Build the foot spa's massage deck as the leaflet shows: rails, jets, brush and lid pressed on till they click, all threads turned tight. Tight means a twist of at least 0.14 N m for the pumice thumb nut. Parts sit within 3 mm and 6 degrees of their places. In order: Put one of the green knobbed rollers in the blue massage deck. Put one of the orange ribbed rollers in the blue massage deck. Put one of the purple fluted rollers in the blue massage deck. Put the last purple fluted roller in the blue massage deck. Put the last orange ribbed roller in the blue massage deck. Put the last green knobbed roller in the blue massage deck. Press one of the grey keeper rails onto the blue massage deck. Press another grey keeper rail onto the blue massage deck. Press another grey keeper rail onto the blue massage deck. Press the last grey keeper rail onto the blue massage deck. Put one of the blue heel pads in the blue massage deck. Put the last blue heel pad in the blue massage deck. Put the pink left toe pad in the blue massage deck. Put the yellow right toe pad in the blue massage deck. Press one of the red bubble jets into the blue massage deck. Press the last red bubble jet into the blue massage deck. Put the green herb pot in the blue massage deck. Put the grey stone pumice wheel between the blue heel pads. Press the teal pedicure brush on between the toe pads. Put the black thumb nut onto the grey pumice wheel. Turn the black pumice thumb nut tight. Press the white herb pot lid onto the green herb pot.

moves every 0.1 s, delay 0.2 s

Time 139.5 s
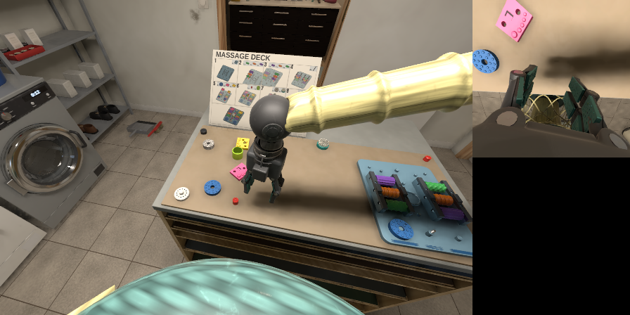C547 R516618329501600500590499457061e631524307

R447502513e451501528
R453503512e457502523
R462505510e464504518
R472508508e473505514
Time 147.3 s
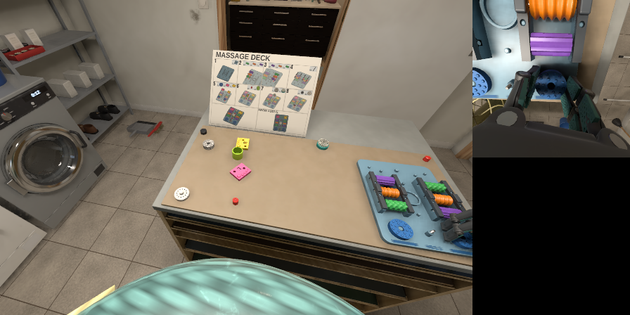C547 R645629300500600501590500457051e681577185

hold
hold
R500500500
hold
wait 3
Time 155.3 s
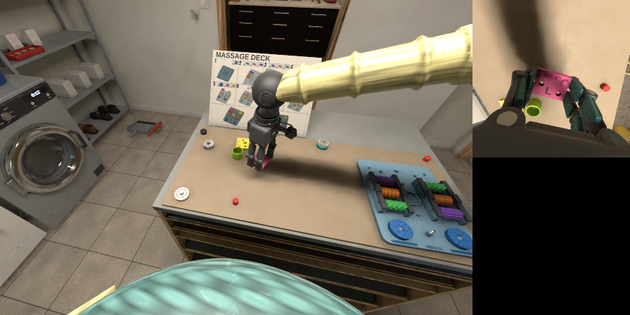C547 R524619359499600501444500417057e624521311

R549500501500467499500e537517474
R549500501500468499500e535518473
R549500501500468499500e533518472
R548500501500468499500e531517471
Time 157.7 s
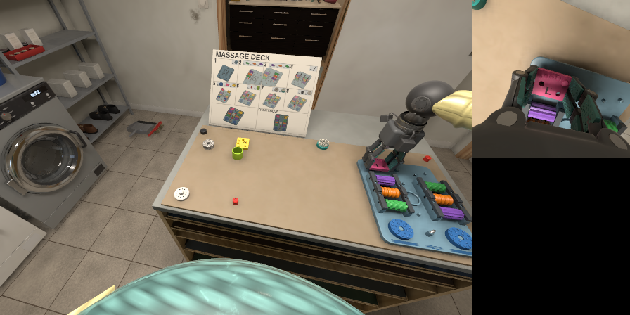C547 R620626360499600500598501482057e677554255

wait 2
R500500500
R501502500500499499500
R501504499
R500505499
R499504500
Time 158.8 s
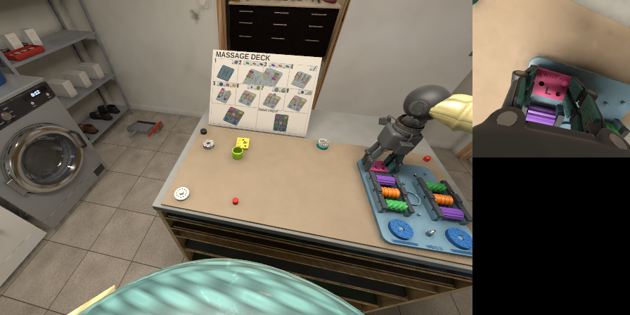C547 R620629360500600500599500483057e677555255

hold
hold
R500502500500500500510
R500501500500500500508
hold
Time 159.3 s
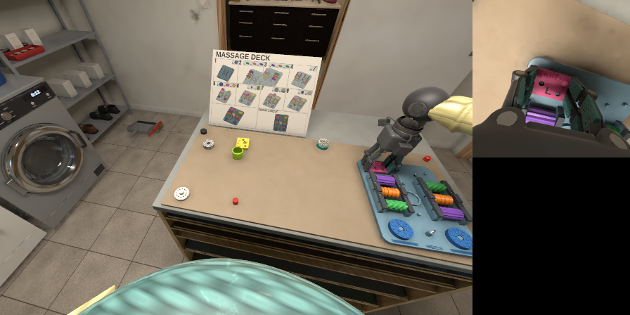C547 R620630360500600500599500483057e677555256

hold
R499497500e501502499
R499492500e501500498
R494484501e499495501
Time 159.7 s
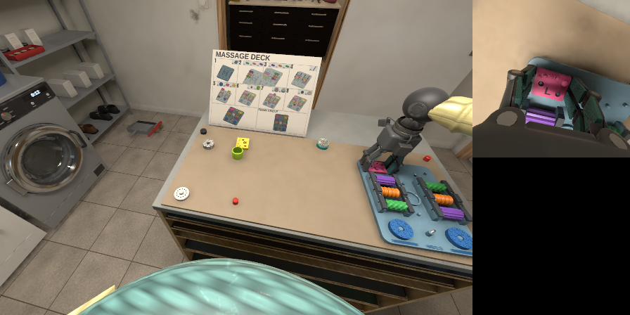C547 R621630360500600500599500483065e677556255

R486475504e496490507
R471476508e492488517
R454484512e485487532
R442492515e480486541
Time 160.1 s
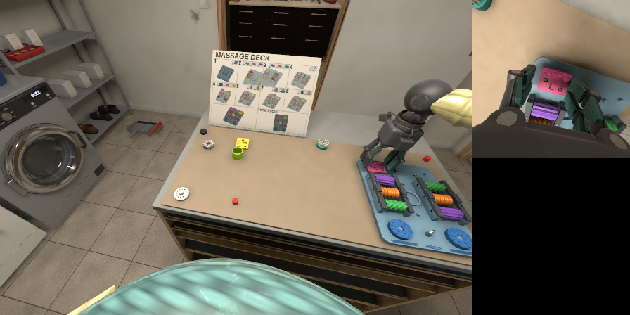C547 R616623361500600500598500483065e675553259

R438497517500499500500e477487544
R438499517e475490545
R439499516e473491544
R439499516e470492544
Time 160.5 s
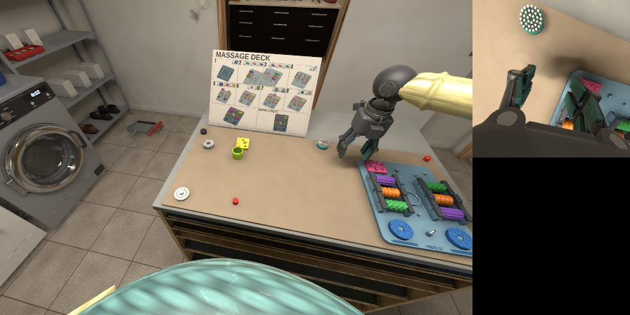C547 R595619367500600500599500483065e668548273

R438500516e467493544
R438500516501499501500e464493543
R438500516e463495541
R439499516e460497541
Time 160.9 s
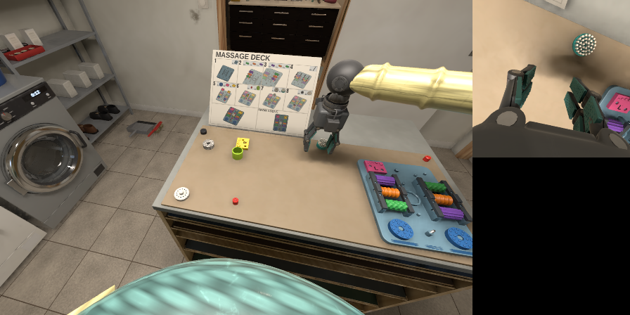C547 R565619375501600500599499484065e650543298

R439500516e458497539
R440500516e456497536
R440500515500499501500e455499534
R444500514e457500530
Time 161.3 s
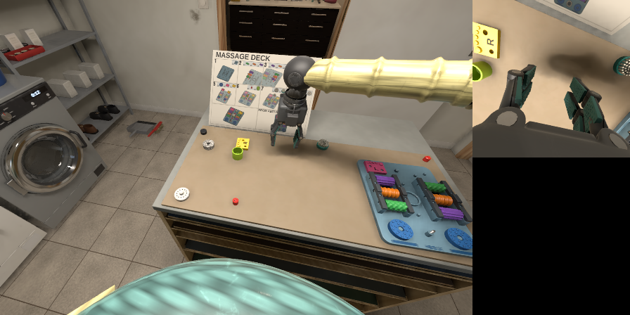C547 R541620381500600500599500484065e636542312

R451501513e461501525
R461504510e468502519
R471508508e475505515
R482510505e485506510
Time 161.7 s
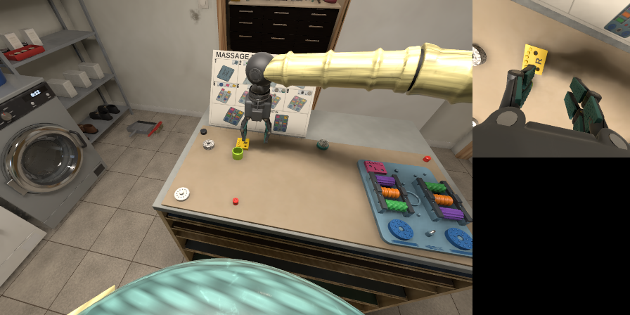C547 R517620388500600499599500485065e617542325

R492510502e494506505
R500506501e500504501
R501502500
hold
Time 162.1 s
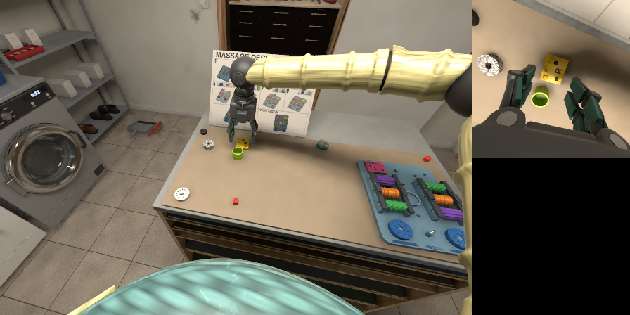C547 R508624390500600500599500485065e609544330

hold
hold
hold
hold
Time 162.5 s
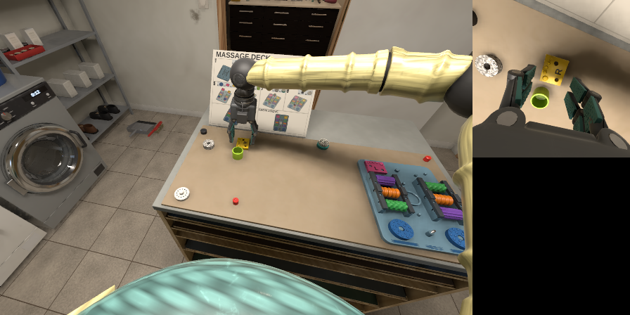C547 R508624390500600500599500485065e610544330

R500503502
R501507504
R502512507
R502515509
R501515507e498510504
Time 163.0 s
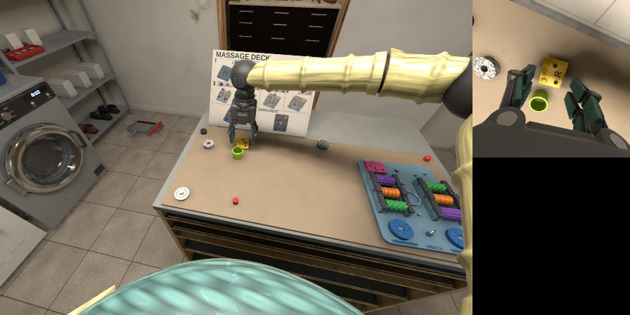C547 R508626391500600500599500485065e609545330

R500513503e498510504
R500509501e499506502
R500506500e500503501
Re500502501
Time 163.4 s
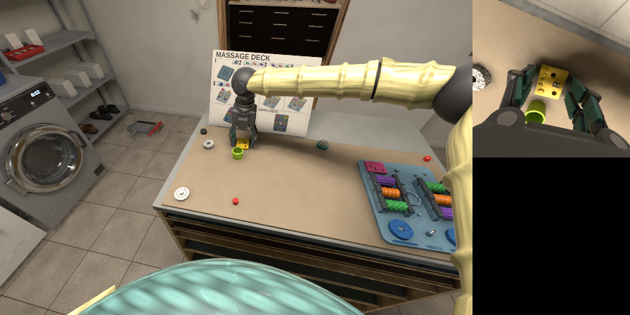C547 R509632394500600500599500485065e609549332

hold
hold
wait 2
R500500500500500500473
hold
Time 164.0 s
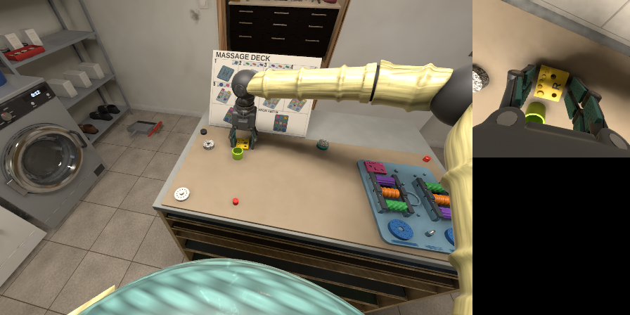C547 R509634394500600500599500485065e609550332

hold
hold
hold
hold
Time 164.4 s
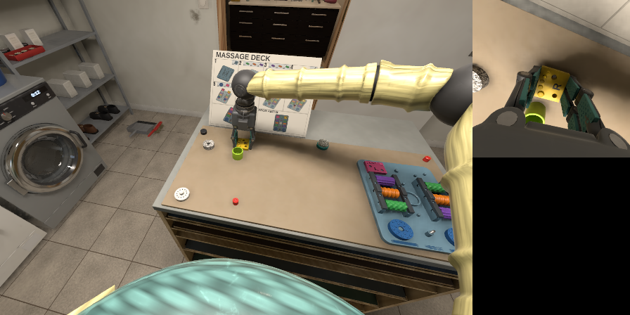C547 R509634394500600500599500485047e609550332

R499497500
R499491500
R502482499
R507471498e507485492
R520469494500501500500e518485486
R539476489500505500500e533487478
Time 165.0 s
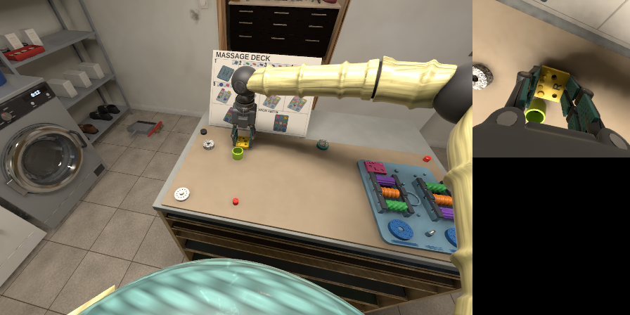C547 R510628394500600500599500485047e610545330

R554485485500511500500e544490471
R560493484499517500500e546494468
R561499484499520500500e545496466
R560500484499522499500e542495464
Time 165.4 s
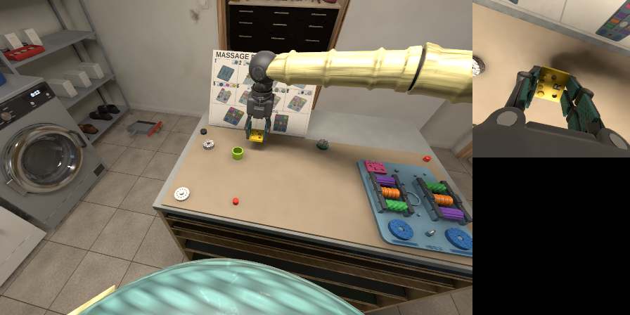C547 R528619389499600501596501473047e627541318

R560500483499523499500e541497462
R560500483499522500500e539499461
R561500484499522500500e537499459
R560500484500522499500e534500459
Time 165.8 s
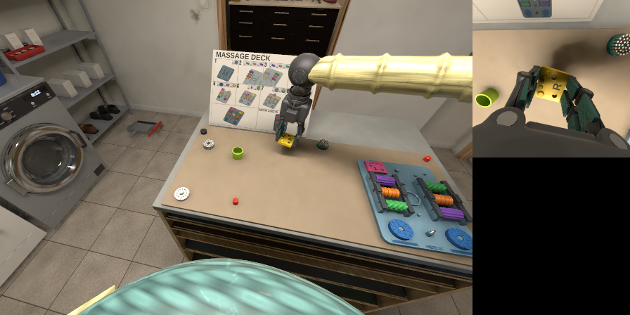C547 R551619382500600501585501447047e642540306

R560500484500523499500e532503459
R560499483499523500500e531504457
R561500483499522500500e527502457
R560500484500522499500e525504457
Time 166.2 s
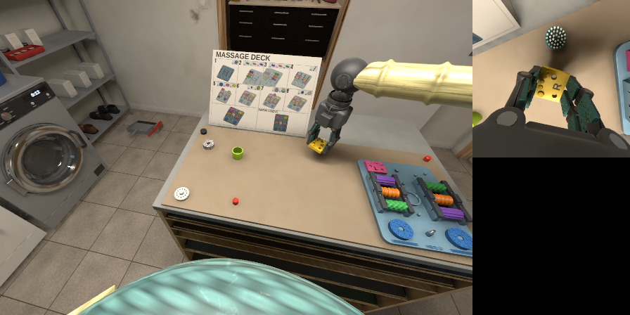C547 R577619375500600501562501422047e657540287

R560499484500522499500e523507458
R560499484499522499500e520507460
R560500484499522500500e518507460
R560500484500522500500e516508460
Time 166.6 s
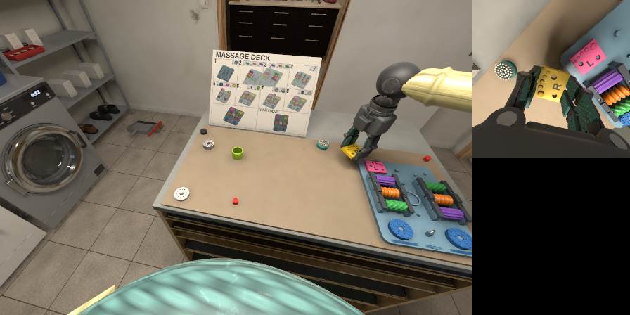C547 R604619368500600501532501405047e669543268

R559500484500522499500e514509462
R558500484500520499500e512510466
R554501486499515499500e510509470
R547503487499510499500e507508476
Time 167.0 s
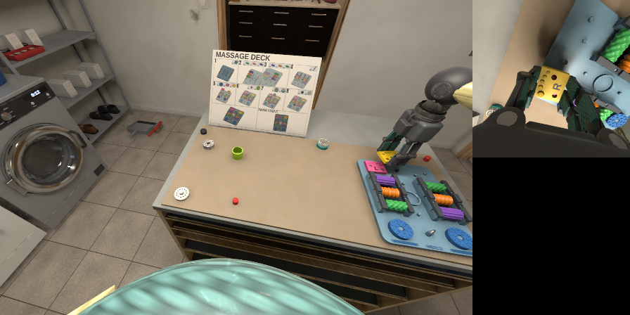C547 R631619360499600501499501400047e676547250

R536508490500505499500e505509482
R523513494e504509489
R512514497
R505512499
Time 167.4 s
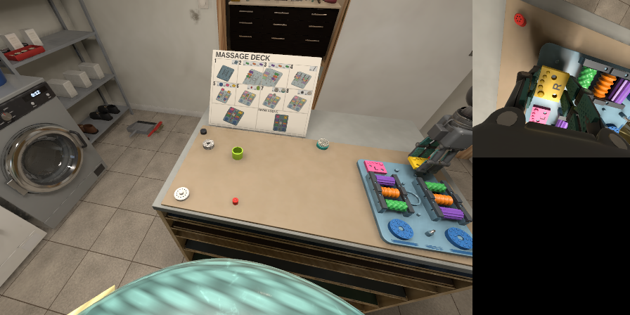C547 R652621355499600500482500402047e680551238

R500507500
hold
hold
hold
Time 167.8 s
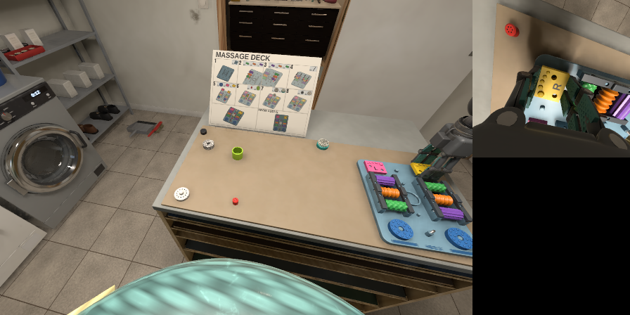C547 R655626354500600500482500402047e681553237

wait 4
R499501500
R499503500500499500500
R499504500
R499504500
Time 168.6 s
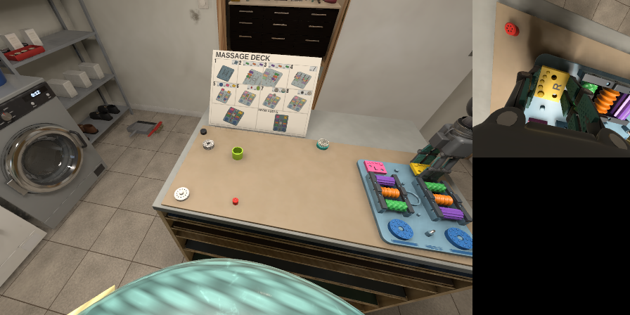C547 R655627354500600500482500402047e681553237

R499504500
R499505500
R500505500
R500504500
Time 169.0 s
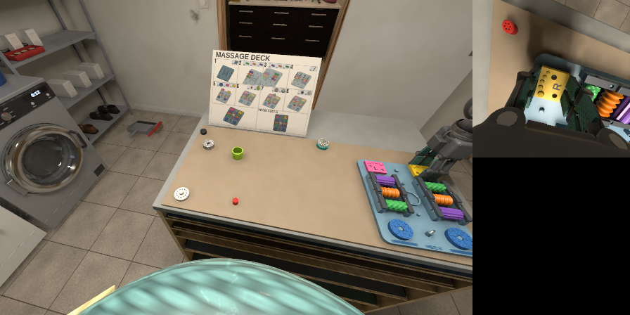C547 R655629354500600500483500401047e681554238

R500503500
hold
hold
R500500500
hold
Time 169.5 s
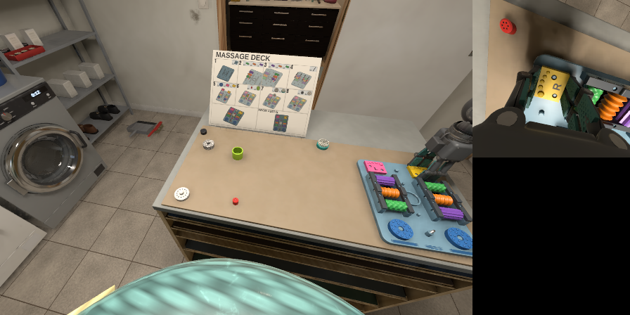C547 R655630354500600500483500401047e681554238

hold
R499500500
R499500500500500500510
R499500500500500500507
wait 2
R500497500
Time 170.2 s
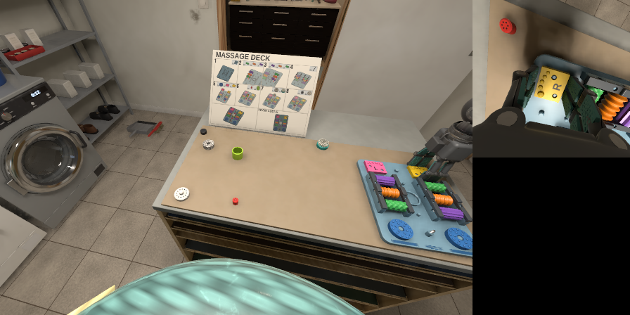C547 R655630354500600500483500401054e681554238

R499494500
R500488501
R503478505
R510474513
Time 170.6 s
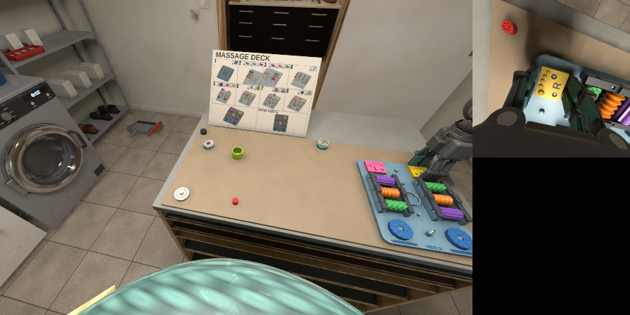C547 R655629354500600500483500401055e681554238

R520480525e495493519
R527490533e494497526
R527498533500501500500e493498529
R523502528e493498526
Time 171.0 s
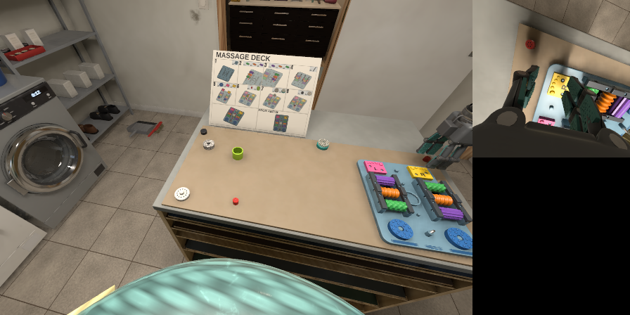C547 R663620364500600500483500401055e679550245

R516507521e495501519
R510510513e498505512
R505510506
R501507501
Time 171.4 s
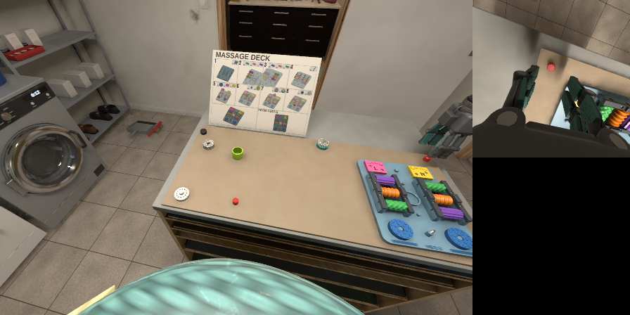C547 R671622373500600500482500402055e676551254

hold
hold
hold
hold
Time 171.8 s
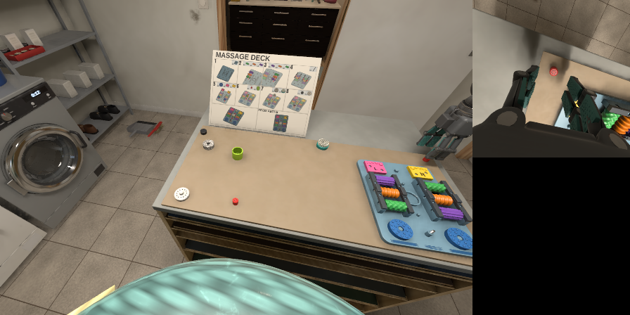C547 R672624373500600500482500402055e677551254

hold
R501502499500500500479
R504506499
R507511498
R508515498
R506515498
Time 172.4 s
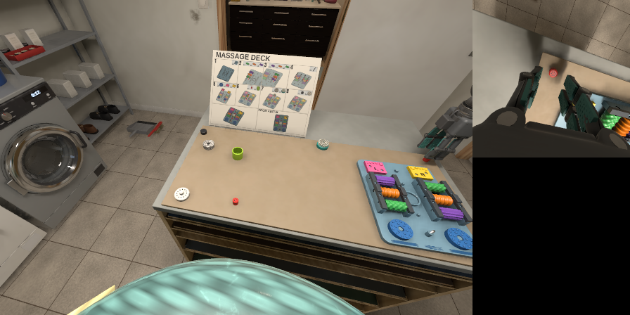C547 R673625373500600500482500402034e677552254

R502512499
R500507500
R499504500
R499502500
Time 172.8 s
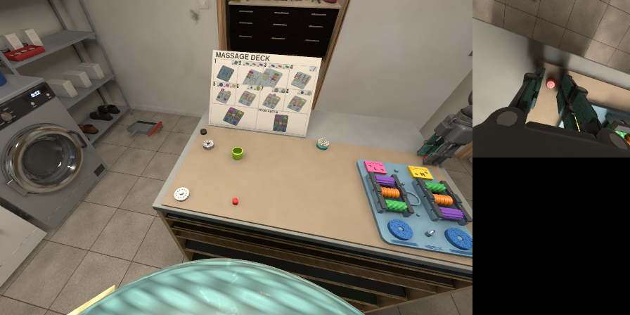C547 R675632372500600500482500402034e677554254

hold
hold
hold
hold
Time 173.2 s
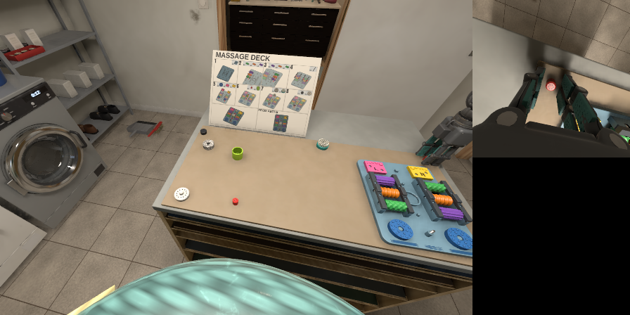C547 R675633372500600500482500402034e677554254

R500499500500500500475
hold
R499500500
hold
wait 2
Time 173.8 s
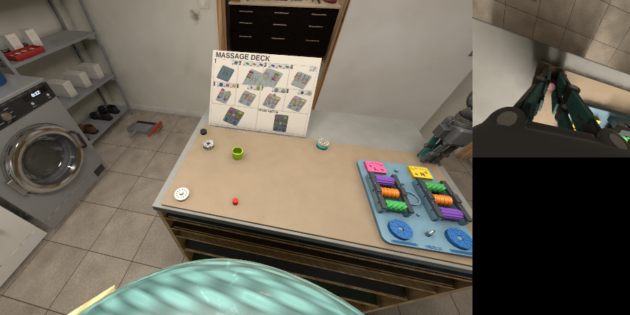C547 R675633372500600500482500402014e677554254

R499497500
R499492500
R498482499e500497497
R497472496e500493495
R489469486e502490485
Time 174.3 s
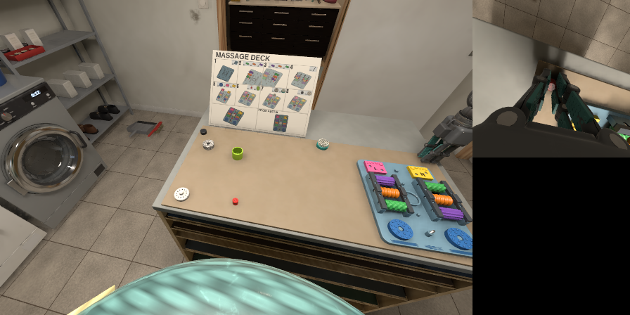C547 R675632372500600500482500402014e677554254

R477471473e505492473
R468478461e507495464
R464487455499500500500e508501461
R462493454e507504463
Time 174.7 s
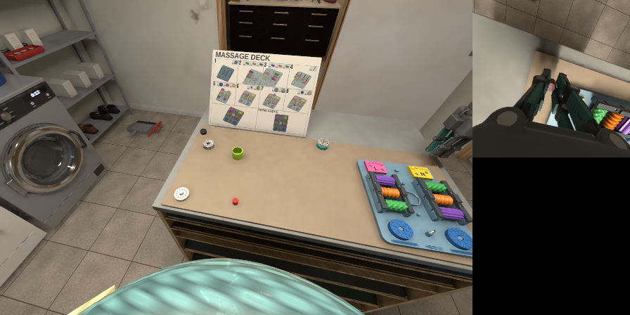C547 R670620366500600501482501402014e678550246

R462495454e506506464
R462495453e505508465
R462494452e504509465
R462496454e503510469
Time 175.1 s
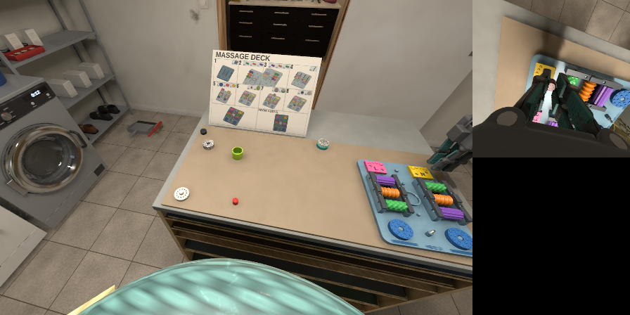C547 R654616346501600501482501402014e681551229

R463499455
R467506460
R473514468
R482521479
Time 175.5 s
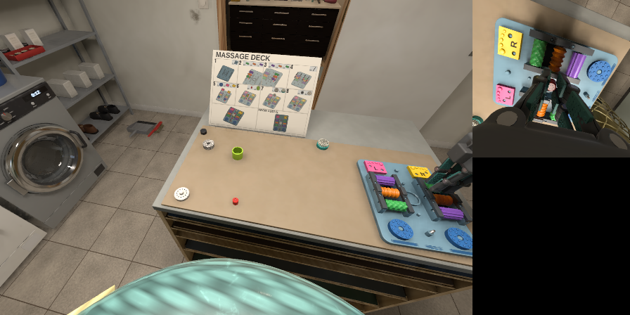C547 R636614324501600501482501402014e683557212

R492524491
R498520498
R499514499
R499507500
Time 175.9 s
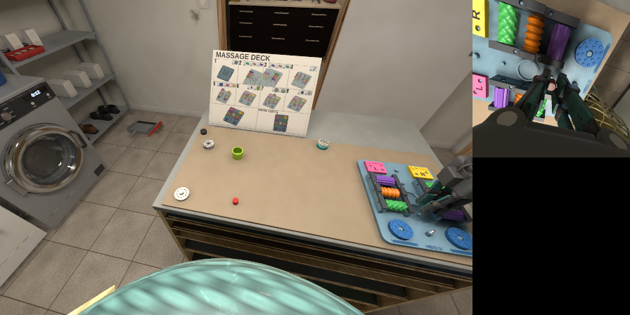C547 R630622317500600500482500402014e683560209

R499502500
hold
hold
hold
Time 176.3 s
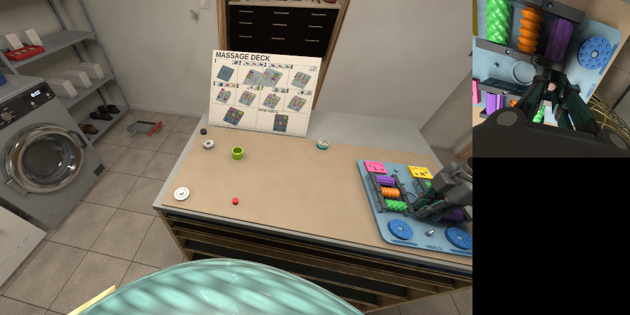C547 R630626316500600500482500402014e684561209

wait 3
R499501500
R499503500
R499504500
R499504500
R499505500
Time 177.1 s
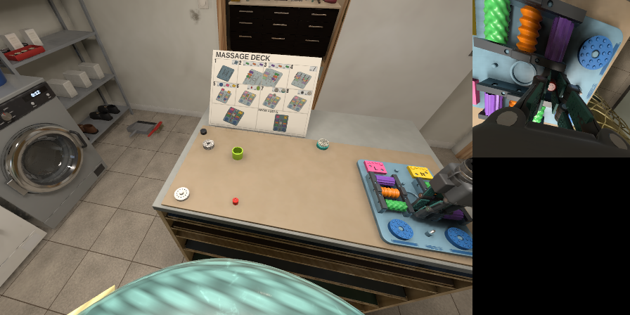C547 R630627316500600500482500402014e684561209

R500505500
R500505500
R499505500
R499504500
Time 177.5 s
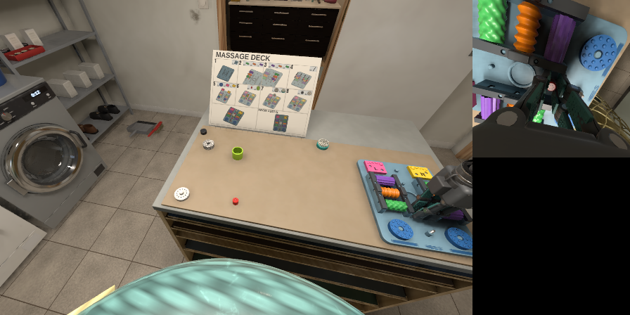C547 R630629316500600500482500402014e684561210

R499505500
R499506500
R499508500
R499509500
R500500500500500500500
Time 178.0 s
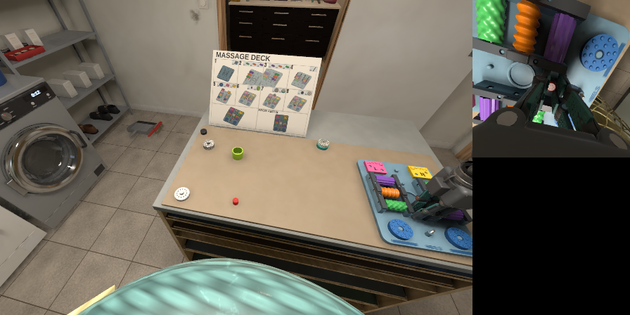C547 R630630317500600500482500402014e684561210

hold
hold
hold
hold
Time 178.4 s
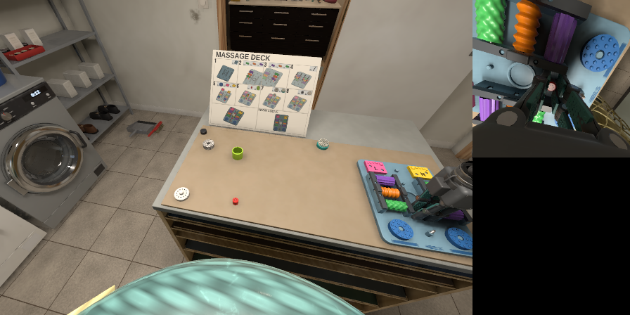C547 R630629316500600500482500402014e684561209

hold
R499499500
hold
R499498500
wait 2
R499499500
hold
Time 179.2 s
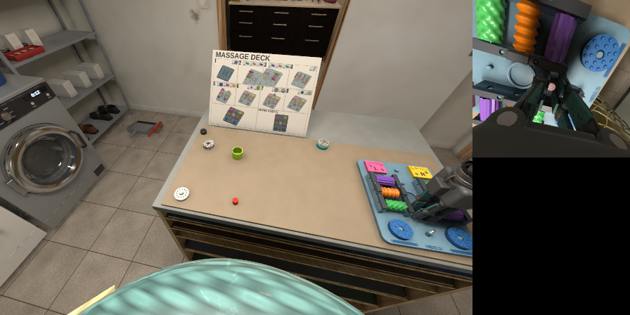C547 R630629316500600500482500402014e684561210

hold
hold
R499499500500500500510
hold
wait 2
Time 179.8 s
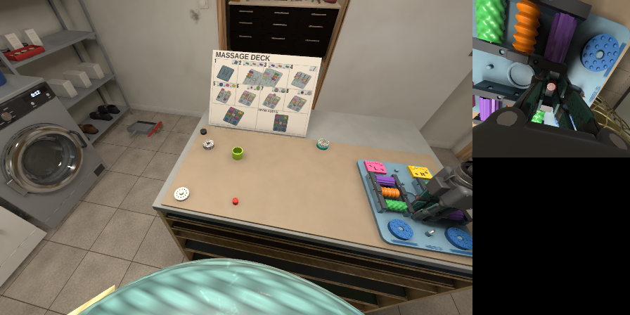C547 R630629316500600500482500402023e684561210

R500498500
R500492500
R499483500
R498472500
R491464501
